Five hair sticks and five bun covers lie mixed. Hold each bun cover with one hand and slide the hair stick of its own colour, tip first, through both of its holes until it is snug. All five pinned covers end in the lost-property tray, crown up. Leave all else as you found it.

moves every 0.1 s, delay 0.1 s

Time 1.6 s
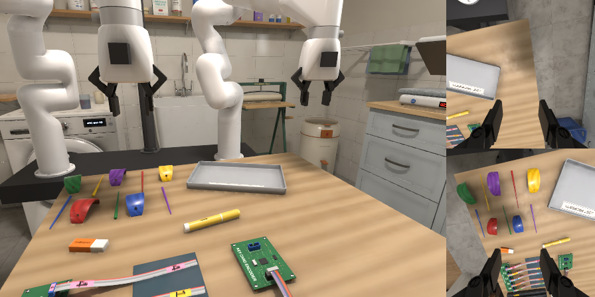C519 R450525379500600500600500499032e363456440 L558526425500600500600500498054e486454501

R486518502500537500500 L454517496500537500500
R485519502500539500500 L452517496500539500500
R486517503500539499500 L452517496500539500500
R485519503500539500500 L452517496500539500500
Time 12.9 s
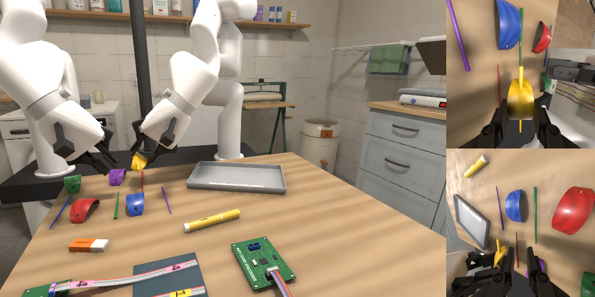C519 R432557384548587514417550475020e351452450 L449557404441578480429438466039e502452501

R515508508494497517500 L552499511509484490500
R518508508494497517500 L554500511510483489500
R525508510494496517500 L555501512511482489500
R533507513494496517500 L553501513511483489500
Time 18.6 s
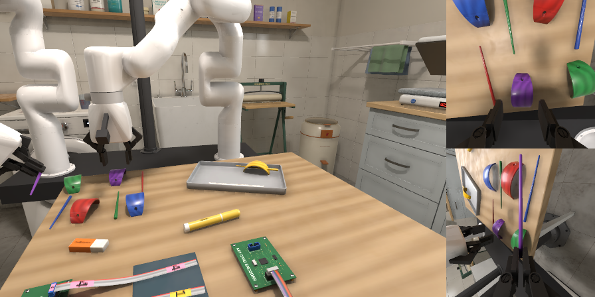C519 R389559382563571532438571466005e344452448 L425563408500600500402500480054e496456472

hold
hold
hold
L500506500
L500512500500501500500
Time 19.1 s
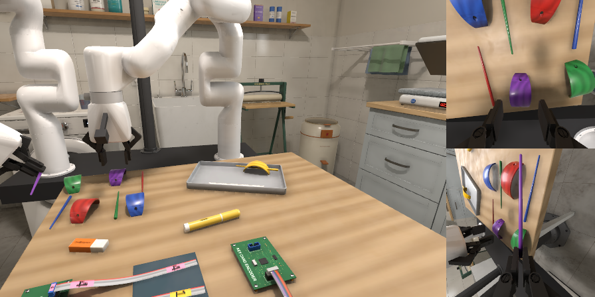C519 R389559382563571532438570466005e344452448 L425563408500600500402500480054e496456471

L500515501
L500512500
L500510500
L501507499
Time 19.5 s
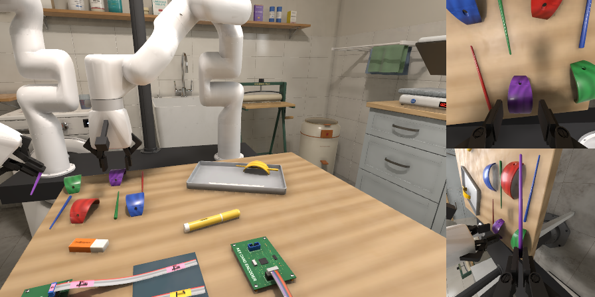C519 R389559382563571532438570466005e344452448 L425568408500600500402500481054e496457468

L500504500
hold
L500501500
hold
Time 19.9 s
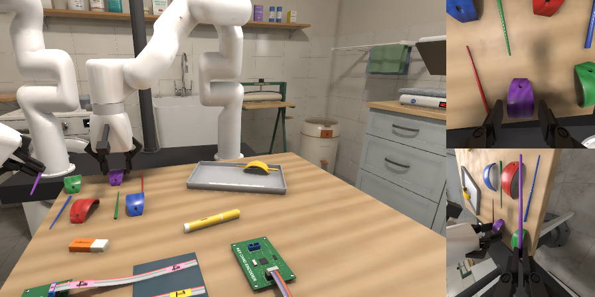C519 R389559382563571532438570466005e344452448 L425570408500600500402500481054e496457467

L500500500500500499460
L500500500500500499460
L500500500500500500460
L500500500500500500461
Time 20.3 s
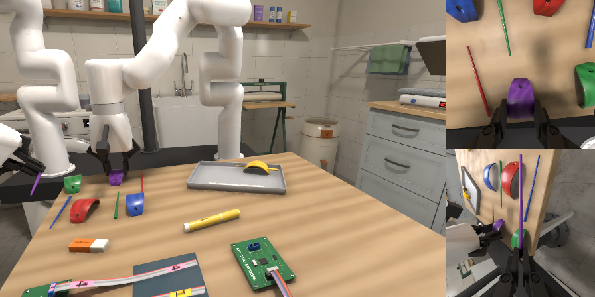C519 R389559382563571532438570466005e344452448 L425570408500600500402500481039e496457467

hold
hold
L500493500
L500481499
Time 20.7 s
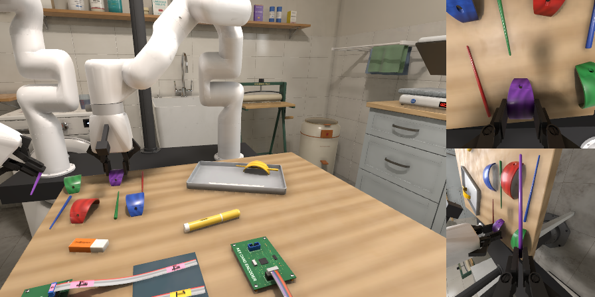C519 R389559382563571532438570466005e344452448 L425569408501600500402501481039e496457467

L500472490498499504500
L501471474497497508500
L504479458496495513500
R500500500 L504489449495494516500
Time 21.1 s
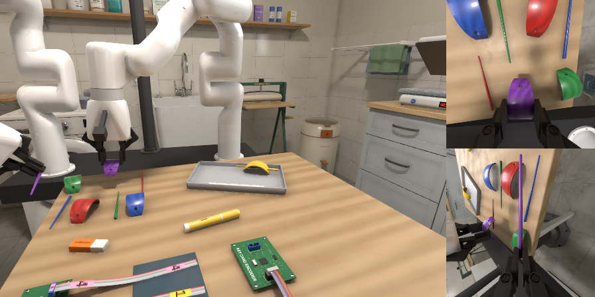C519 R389559382563571532438570466005e344452448 L425558399490599495403490477039e497455472

L504499447495493517500e515508476
L503501444494493518500
L501500444494493518500
L500499444493493518500
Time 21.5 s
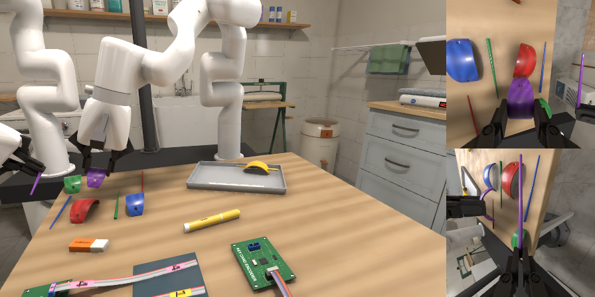C519 R389559382563571532438570466005e344452448 L426557373465592485413462469039e504459461

L498500444493493518500
L496501443493493518500
R502500497 L490500445494494517500
R505500491 L484500448494494516500
